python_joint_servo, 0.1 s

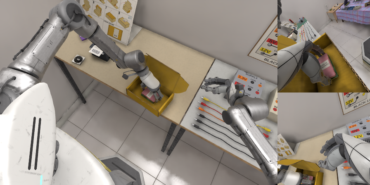R joints 47 73 -58 114 81 -25 84, 649 -209 1015, -7 88 -48, 95 -9 -31, 24, tips 15 31 134, 25 71 135, 7 71 135, -11 43 72. L joints 89 37 -129 92 4 17 69, 561 22 832, 0 0 -100, 9 100 0, 84, tips 10 0 134, 26 -99 135, 7 -100 135, -11 -47 60. Torso joints 755. Base. Camera 122 -209 1751, 40 28 -88, 55 -84 -2
right.servo_j([0.820, 1.283, -1.014, 1.992, 1.416, -0.437, 1.460])
right.gripper.move(0.024)
right.move_thumb(0.015, 0.031, 0.134)
right.move_index(0.025, 0.071, 0.135)
right.move_middle(0.007, 0.071, 0.135)
right.move_ring(-0.011, 0.043, 0.072)
left.servo_j([1.560, 0.645, -2.256, 1.603, 0.066, 0.294, 1.206])
left.gripper.move(0.084)
left.move_thumb(0.010, 0.000, 0.134)
left.move_index(0.026, -0.099, 0.135)
left.move_middle(0.007, -0.100, 0.135)
left.move_ring(-0.011, -0.047, 0.060)
torso.move(0.755)
base.move(0.000, 0.000, 0.000)

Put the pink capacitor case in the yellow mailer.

right.move_thumb(0.015, 0.030, 0.134)
right.move_index(0.026, 0.071, 0.135)
left.gripper.move(0.085)
left.move_index(0.026, -0.100, 0.136)
left.move_middle(0.007, -0.101, 0.135)
left.move_ring(-0.011, -0.046, 0.061)
